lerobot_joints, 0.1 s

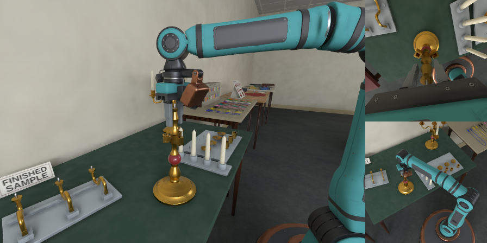R joints -44 -3 99 0 85 -150, 463 392 262, -1 0 -100, 25 -97 0, 37. Base. Camera 35 679 411, 77 -58 -28, -60 -80 1
{"j1.pos": -44.3, "j2.pos": -3.4, "j3.pos": 99.0, "j4.pos": 0.2, "j5.pos": 84.5, "j6.pos": -150.4, "grip.pos": 34, "forward.pos": 0.0, "left.pos": 0.0, "turn_left.pos": 0.0}

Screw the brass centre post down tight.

{"j1.pos": -44.2, "j2.pos": -3.4, "j3.pos": 99.0, "j4.pos": 0.2, "j5.pos": 84.6, "j6.pos": -150.0, "grip.pos": 17, "forward.pos": 0.0, "left.pos": 0.0, "turn_left.pos": 0.0}
